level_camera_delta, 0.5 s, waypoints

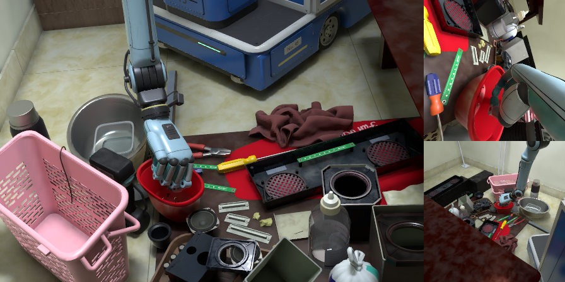R -193 919 918, -33 89 -31, 69 0 -72, 0, tips 21 46 127, 23 63 129, 8 53 77, -12 50 69, -26 48 62. Camera 1002, -6 65 76, 100 10 0

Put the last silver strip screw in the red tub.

R496536496499501500500t501502500i500498499m500500500r500499501l500501500
